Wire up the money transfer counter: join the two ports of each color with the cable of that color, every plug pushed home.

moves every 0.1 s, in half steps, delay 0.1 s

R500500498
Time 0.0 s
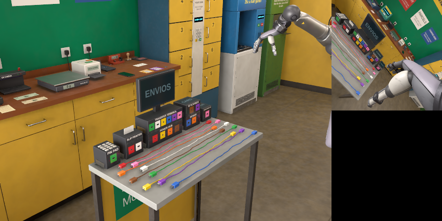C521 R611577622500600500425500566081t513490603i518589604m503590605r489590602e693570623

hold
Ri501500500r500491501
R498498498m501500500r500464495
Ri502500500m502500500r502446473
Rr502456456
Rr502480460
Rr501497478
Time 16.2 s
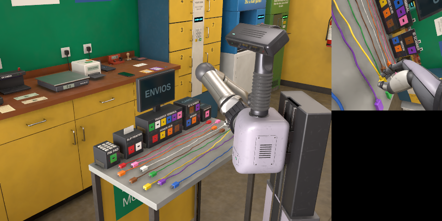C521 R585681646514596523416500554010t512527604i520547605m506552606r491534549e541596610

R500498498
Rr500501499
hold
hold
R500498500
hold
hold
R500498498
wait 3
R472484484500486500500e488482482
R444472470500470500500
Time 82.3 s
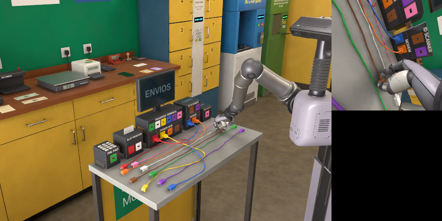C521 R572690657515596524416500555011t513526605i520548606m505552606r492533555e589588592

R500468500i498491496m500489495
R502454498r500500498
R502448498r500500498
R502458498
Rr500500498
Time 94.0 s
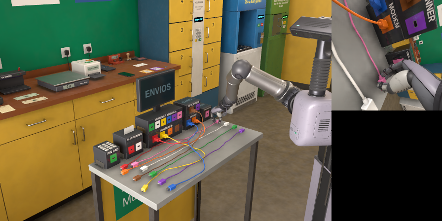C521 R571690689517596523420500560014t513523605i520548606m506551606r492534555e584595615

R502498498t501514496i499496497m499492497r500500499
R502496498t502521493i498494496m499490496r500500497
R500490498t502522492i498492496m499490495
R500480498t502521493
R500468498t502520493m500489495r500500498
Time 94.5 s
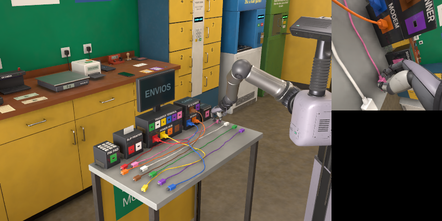C521 R571689689517596523420500560010t513526604i520547605m505550606r492534553e585593615

R502454498r500500498e525460497
R502448498e531454498
R502458498i498491497r500500498e524464499
hold
hold
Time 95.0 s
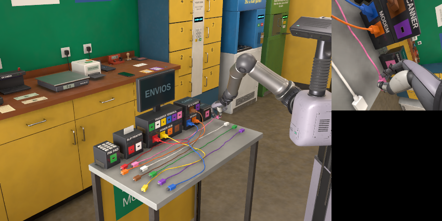C521 R571682689517596523420499560010t513526604i520547605m506550606r492534551e589587614

R500496498r500501498
hold
hold
R505492493500486500500
R510488489500472502500r500501499
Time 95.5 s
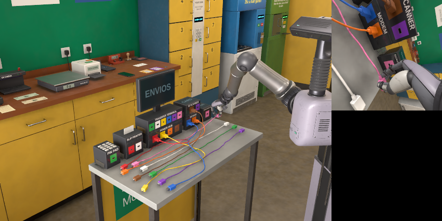C521 R571680689517596523420500560010t513526604i519547605m506550606r492535548e590585614

R512488489500460502500
R511490491500454502500
R509492493500452500500
R507492491500452500500
R507492491500452500500
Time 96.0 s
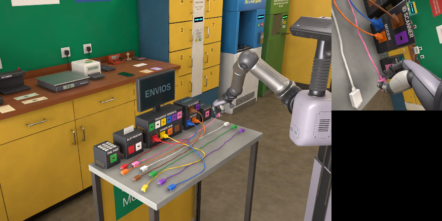C521 R573679687509596526407499537010t513526604i519547605m506550606r492536547e592584617

R509492491500452502500
R509490493500452502500
R507492495500452502500
R505492497500452500500
R502494498500452500500
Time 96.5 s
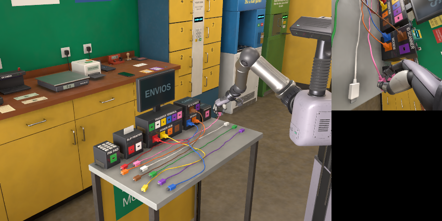C521 R574677686498596528400498499010t513526604i519547605m506550606r492536547e595582626

R500496500500452500500
R498500502500452502500
R497502504500452502500
R497504506500452502500
R497502506500452502500
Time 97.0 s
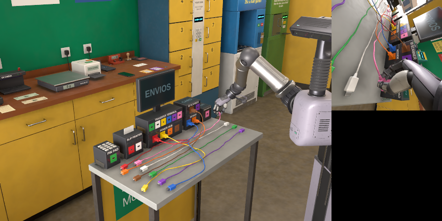C521 R573677687488596525407498464010t513526604i519547605m506550606r492536547e597585634

R495502505502452500500
R495502503502452500500
R495504503500452500500
R495504503500452502500
R495504507500454502500
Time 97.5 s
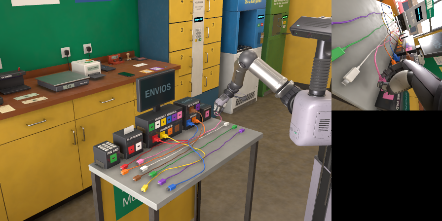C521 R572678688479596520425497433010t513526604i519547605m506550606r492536547e597590641

R488510513500460502500
R481516518500470500500
R484514514
hold
hold
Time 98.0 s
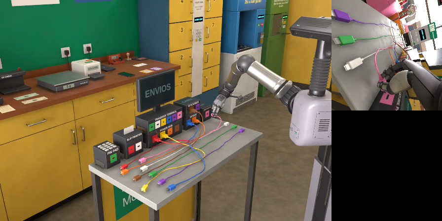C521 R569680690475596514443497418010t513526604i519547605m506550606r492536547e597596646

R500498498
hold
hold
R491500505502498502500
R485500510
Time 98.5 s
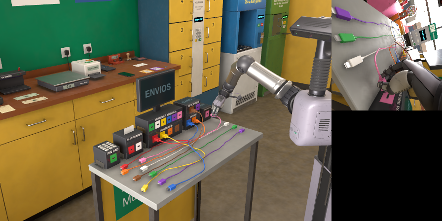C521 R569681691475596514443497418010t513526604i519547605m506550606r492536547e597596646

R482500514
R484500514500500502500
R488500513
R488498511500498502500
R488498513502492500500
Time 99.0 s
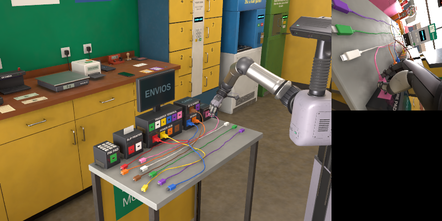C521 R565681694473595514444496417010t513526604i519547605m506550606r492536547e597599648

R490498513502488500500t500519493
R490498511
hold
hold
R493500505
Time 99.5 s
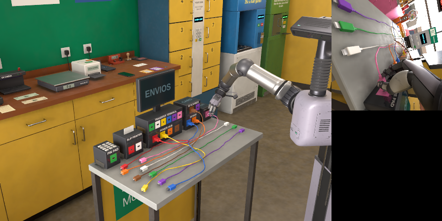C521 R564681695473595513449497414010t514527604i519548606m506551606r492536547e597601650

hold
hold
R488502513503492505500
R485502520505484507500t499518494i498489496
R480502526505476505500
R480504526506474503500
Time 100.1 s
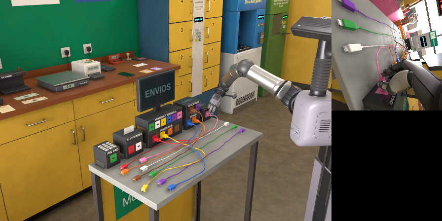C521 R564681696470595512454496411010t515528604i520549606m506551606r492536547e597602651

R483500524504480503500t499517494i498488495
R485502518504492503500
R489504509502510502500
R494504497502526502500
R500504488502536502500
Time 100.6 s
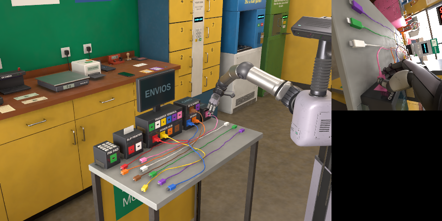C521 R563681697469594510461497408010t519532603i523554607m507554607r492536547e598606654

R502504482502538502500
R502502484502528500500t498515494i496487496
Rt500517493i497491497m499488495
hold
R501500494500502500500t503519493
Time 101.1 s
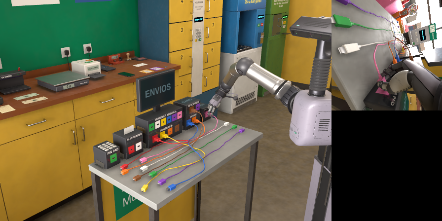C521 R563681696471594517443497418010t514527604i520548606m506551606r492536547e597599649

hold
hold
hold
R500498498t502510497i499497499m499495498
Rt499500500i501500500m500500501
Rt500498500i500501500m500502500
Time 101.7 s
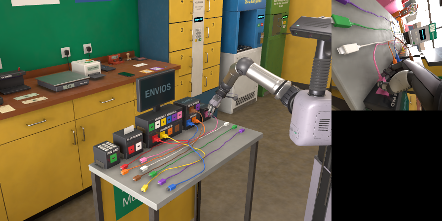C521 R563681695471594517443497418012t514526605i520549606m506552607r492536547e597599648

Rt500497500i500503500m500503500
R502496498t500497500i499504500m500504499
R503492496t500494500i500510500m500507499r500499502
R507480491t499496500r500499504
R514466486500502500500t499498500i500505500m499503500r500499504
R526436475496510497500m499500500r500499505
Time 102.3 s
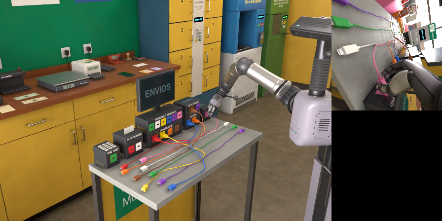C521 R564681695471594517443497418025t514520605i520558606m506559606r492535549e597598648

R535410464495520495500r500499504
R542390457491530493500r500499504
R544382456489538492500
R542380459485542492500
R539380463485542492500
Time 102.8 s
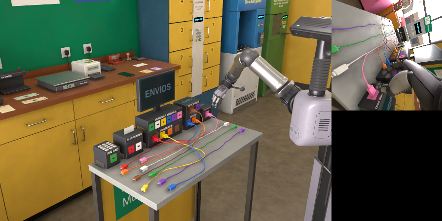C521 R571663688476596517431496428026t513520605i520559606m505559606r492534555e599584636

R533382468485540492500
R528390472487538492500
R519424480491526493500
R510460489
hold
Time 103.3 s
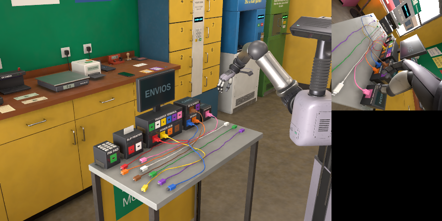C521 R578639681487598513413495452026t513520605i520559606m505559606r492534555e603574620

hold
hold
hold
hold
hold
B502504496
